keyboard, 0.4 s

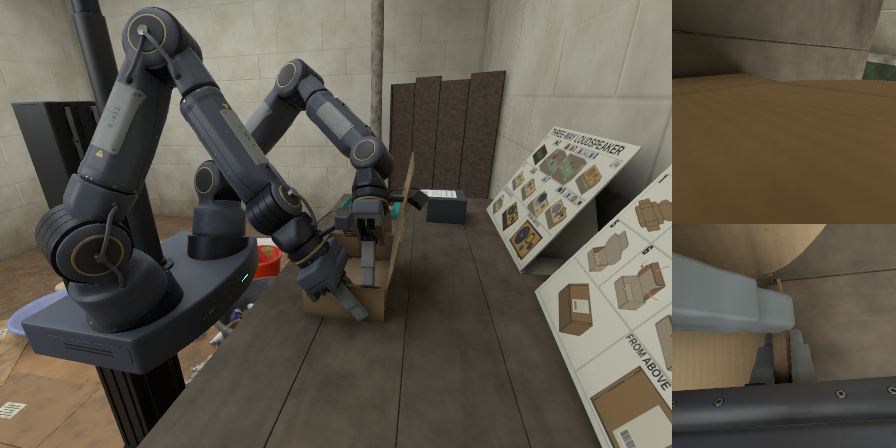R 32 337 471, 61 79 -12, -24 3 -97, 10. L 44 280 471, -9 76 -64, -17 -65 -74, 0. Base. Camera 1219, -1 36 93, 100 3 0

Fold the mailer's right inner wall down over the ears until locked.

R> x10
